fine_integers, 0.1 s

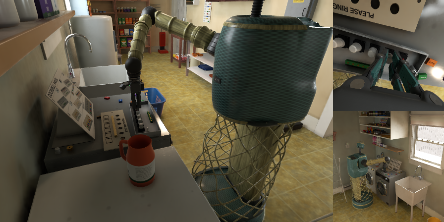R 582 -214 64, 0 -1 -100, -5 -100 1, 14. Base. Camera 718 813 573, -26 -84 -47, -96 29 1
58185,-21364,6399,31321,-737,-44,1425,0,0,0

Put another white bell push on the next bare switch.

58120,-21353,6170,31321,-737,-42,7,-2,0,-2
